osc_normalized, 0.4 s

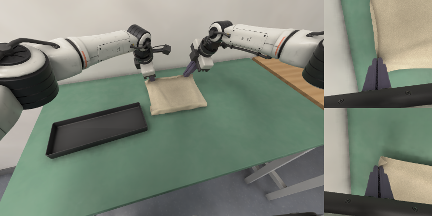R 721 -198 60, 40 23 -89, -90 -10 -43, 2. L 707 -23 59, 44 -14 -89, -90 -10 -43, 2. Base. Camera 149 -9 452, 67 -8 -74, -11 -99 0

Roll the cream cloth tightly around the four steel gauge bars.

[0.006, -0.011, -0.002, 0.003, -0.006, 0.006, 0.75, 0.003, -0.009, -0.004, -0.001, -0.007, -0.001, 0.75, 0.000, 0.000, 0.000]
